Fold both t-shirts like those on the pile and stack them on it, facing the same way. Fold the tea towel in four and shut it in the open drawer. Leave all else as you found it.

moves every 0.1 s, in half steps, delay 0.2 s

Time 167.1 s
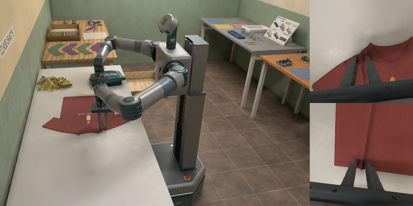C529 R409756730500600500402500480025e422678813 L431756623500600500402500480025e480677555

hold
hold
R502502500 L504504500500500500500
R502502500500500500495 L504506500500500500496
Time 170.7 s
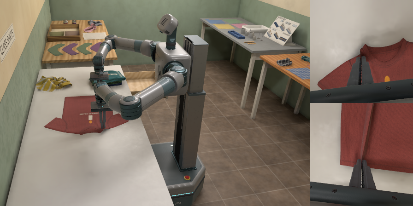C529 R409752730501600500402500480004e422676814 L431752623500600500402500480003e480675554

R500426500 L500426500
R500424500 L502426500e498456504
R504420500 L506422500
R510416501e500454496 L510416501
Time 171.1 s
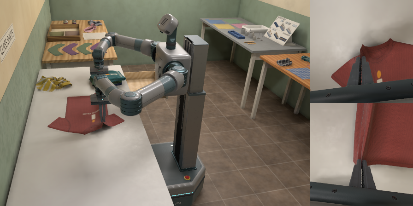C529 R409740730500600500402500480004e422670814 L431740623500600500402500480003e480669554

R516410501500498500500e502448496 L518410501
R522406499 L528406500
R528402500 L536402500500498500500
R534402498500498500500 L544400501
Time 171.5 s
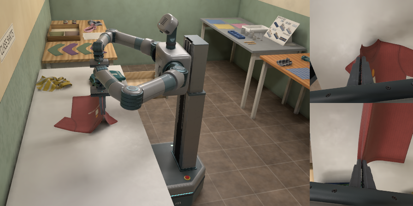C529 R410727730500600500402500480004e423663814 L432727623500600500402500480003e481661554

R540400498 L550400499500496498500
R544402499502496500500 L554402499
R548404501 L556404501
R548408501e509444490 L556408501e528448498
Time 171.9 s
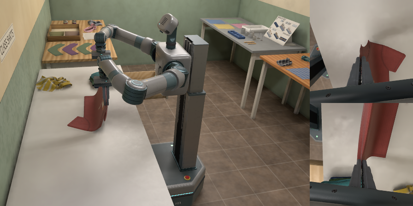C529 R415711730500600499402500479004e424654814 L439711623499600500402499479003e485653553

R548414501e510446493 L554416501500498500500
R548422501500498500500e510450493 L554422501
R548430501e510456493 L552430501
R546436501e510458493 L552434501500498498500
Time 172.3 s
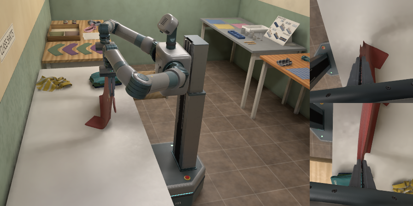C529 R422695730500600500403500478004e425645813 L448695623500600500402500478003e490644552

R546440501 L552440503
R548440501500498498500 L552442503
R550444503 L554444503
R552446503 L556446503
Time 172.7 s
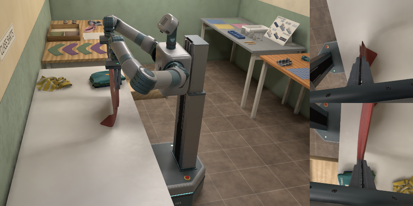C529 R429685730500600500403500477004e427637812 L455686623499600500403499477003e495638551

R552448503 L558448503500498500500
R554450503 L558450503
R556452503 L560452503
R556456505500498500500 L560456503
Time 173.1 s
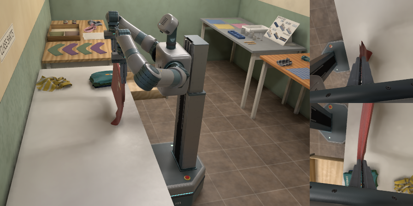C529 R437676730500600500403500476004e429631811 L464676624500600500403500477003e500633551

R558460505 L562460506
R560462505 L562464506
R562466506e520462495 L564466506e532474500
R560472505 L562472504
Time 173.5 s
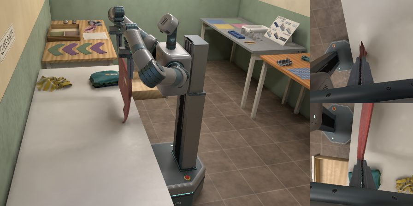C529 R447668731500600500403500476004e432625810 L474668624499600500403499476003e505628550

R544480505 L546480503
hold
hold
L502498502498498498500
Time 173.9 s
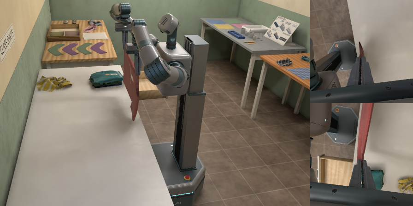C529 R455663731500600500403500475004e435619810 L483664625499600500403499476003e510625550

hold
hold
L502498500500500500500
L502500500
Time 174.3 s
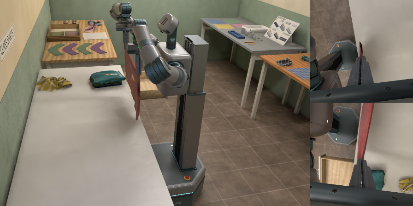C529 R457662731501600500403501475004e435619810 L485663625500600500403500475003e510624550

hold
hold
hold
hold
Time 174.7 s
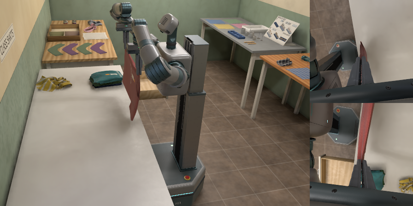C529 R457662731501600500403501475004e436619810 L485663625500600500403500476003e510624550

hold
hold
hold
hold
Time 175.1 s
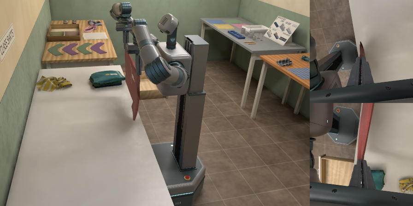C529 R457662731501600500403501475004e435619810 L485663625500600500403500476003e510624550

hold
hold
hold
hold
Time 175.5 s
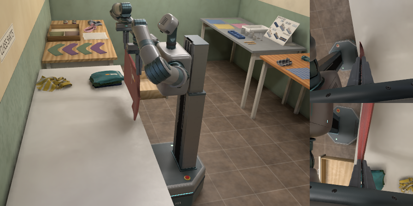C529 R457662731501600500403501475004e435619810 L485663625500600500403500476003e510624550

hold
hold
hold
hold
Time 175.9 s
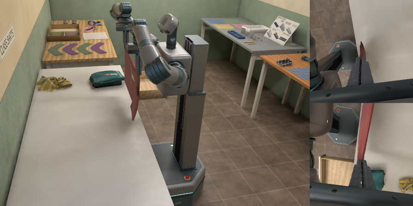C529 R457662731501600500403501475004e436619810 L485663625500600500403500476003e510624550

hold
hold
hold
R502516502 L500512500
R500532500500500502500 L496526500500498502500
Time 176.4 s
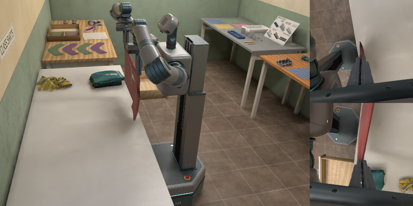C529 R457662731501600500403501475004e435619810 L485663625500600500403500476003e510624550

R494544498 L490538497
R486542495 L484540495
R476536495 L474536493500500500500
R462530492 L463530490
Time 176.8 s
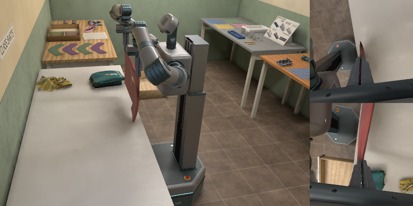C529 R457667731500600500403500475004e434620810 L484666625500600500403500475003e510626549

R449524487 L449524487
R435522484e478528491 L435520484e476522501
R427522482 L427520482
R425524482 L427522482
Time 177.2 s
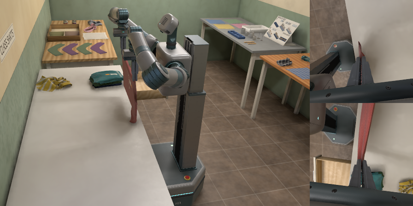C529 R451672730501600500403500475004e431625809 L478672623500600500403500475003e507631548

R429526482 L429526482
R433530484 L431530482
R435534484 L433534482500500500500
R435538484502500500500 L435538482
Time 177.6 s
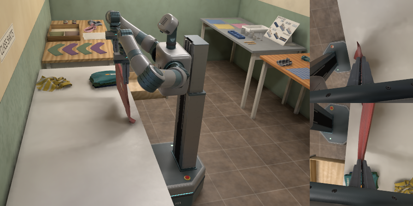C529 R439676726501600500403501475004e428630808 L466676620501600500403501475003e503634549

R435542484502500498500 L435542482500500498500
R435546484e479534485 L437544482500500498500
R435548484500500498500 L437548484500500498500e472526506
R437548484500498498500 L437550484500500496500
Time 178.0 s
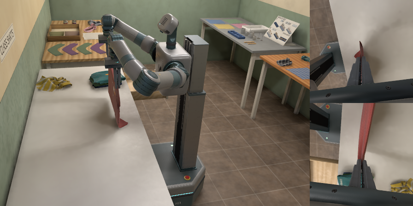C529 R427683723502600501403502475004e424636805 L454682617501600500403501475003e498640549

R437550484500500496500 L437550484
R437550484500500496500 L437552484500500496500
R437552486502500496500 L439552484500498496500
R441552487502500496500 L441552485500498496500
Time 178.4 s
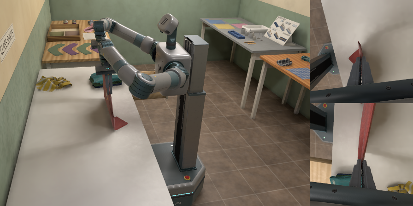C529 R416691721504600501403504475004e420642802 L443691614504600501403504475003e493644550

R441552485 L441552485500500496500
R443554485500500496500 L441554485502500496500
R441556487500500496500 L441554485502500496500
R441558487500500496500e482532469 L443558485500500496500
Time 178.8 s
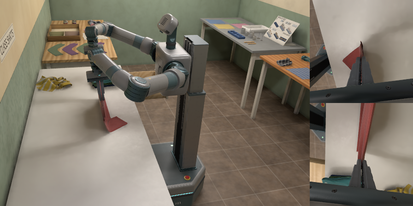C529 R406700718507600502403507475004e417648798 L433700612507600502403507475003e487650552

R441560487502500496500e482528465 L443558485500500494500
R443560487502500496500 L443560485500500494500
R445562487502500494500 L443560485500500494500e458530526
R445562487502500494500 L445562485500500494500e458528528
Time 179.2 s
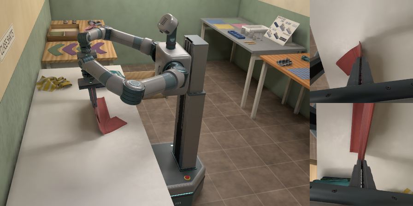C529 R395710715510599503404511475004e414654794 L423710609510599503404511475003e482655555

R447560487500500494500 L447562487500500494500e458528530
R449560487500500494500 L451560487502500494500e462530528
R453560489502500494500 L453558487502500494500
R455558489502500494500 L455556487500500494500
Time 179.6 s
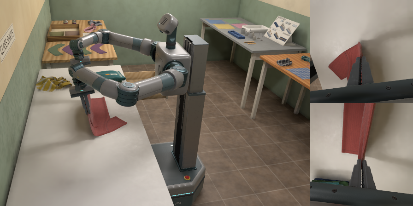C529 R386720713515599504404515476004e411659788 L413720606515599504404515475003e475660559

R459556490502500494500 L459556490500500494500
R461554490 L461554490500500494500
R462554492502500496500 L463554490500500494500
R464552492502500494500 L464552492500500494500
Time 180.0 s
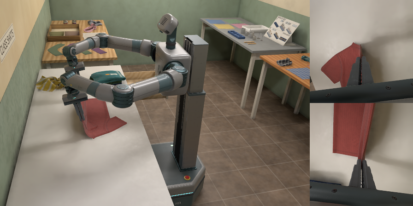C529 R378730711519598505405520476004e409665781 L405730604519598505405519476003e469665563

R466552492502500494500 L466552492500500494500
R468550492502498494500 L468552492500500494500
R468550492502498494500 L470550492502500494500
R470550494502500494500 L472550492502500494500
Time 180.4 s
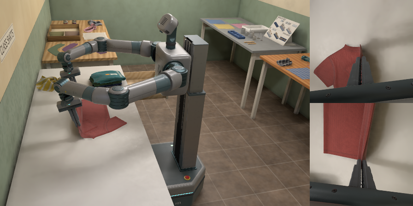C529 R371740709523597506406523476004e407671774 L398739603523597506406523476003e463670569

R472548494500500494500 L474548493502500494500
R478546497500500494500 L476546493500500494500
R486532497 L484530497
hold
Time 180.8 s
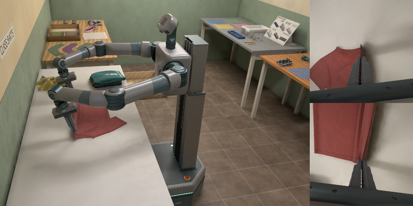C529 R366748708527596507407528476004e406676765 L393748601526596507407527476003e458676575

hold
hold
hold
hold
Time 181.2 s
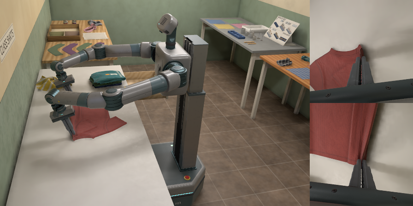C529 R364753707528596507407529476004e406679762 L391752601528596507407529476003e456678579

R502498502502500500500
hold
hold
hold
R502498500
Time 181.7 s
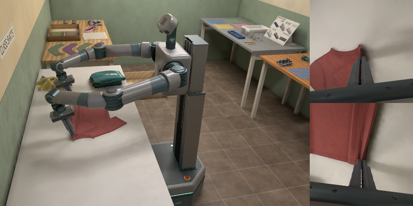C529 R364753707528596507407529476004e406679761 L391752601528596507407529476003e456678579

hold
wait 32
R492498500 L494500498
R482498497 L484502497500498498500
R474500495 L476502495
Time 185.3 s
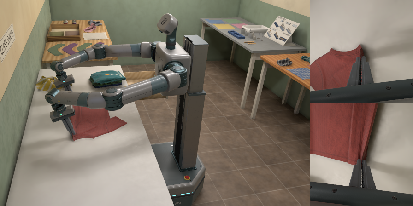C529 R364753707528596508407529476004e406679761 L391752601528596507407529476003e456678579

R474500495500500500510 L474502497500500500510
R482498497500502500505 L482500497500500500505
R490496497 L490498499500500500511
R496496500500500502508 L498496500
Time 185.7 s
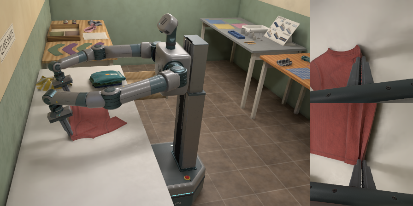C529 R360753706529596508407530476012e406679756 L387753600529595508408530476003e453679583

R498496500500500502515 L498494500498500500519
R500496500
R498494500 L496494500498500502500
R488488497500500506500 L488488497498500508500
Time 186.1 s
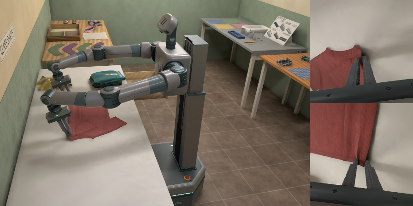C529 R358753706528596507407529477022e406679754 L386753600529595508408530476022e451679585

R478482495497500512504e498482492 L478482495497500514504e498484502
R470476492495500518500 L470476492497500518500
R470472492495500522504 L470470492495500520504
R490456497495500524500 L490456497495500522500
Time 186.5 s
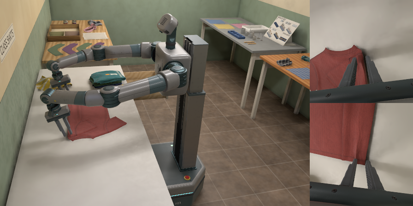C529 R356751705526596507406527477026e406678753 L383751599526596506407526475026e451677585

R514438503495500526504 L516436505493500526504
R537420510493500526500 L538420508492500528500
R549410513492500528500 L549412515494500528500e569450418
R559424515493500520500 L563424526497500522500
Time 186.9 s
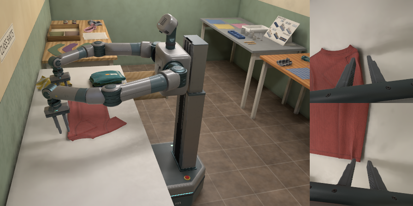C529 R353745704513599504404514476034e406672761 L380745598514599503404514475034e455672579

R567444518 L578442541
R575460518e513478557 L589460551
R579468519e513480551 L595468558
R581468519e513482547 L597468560500500498500
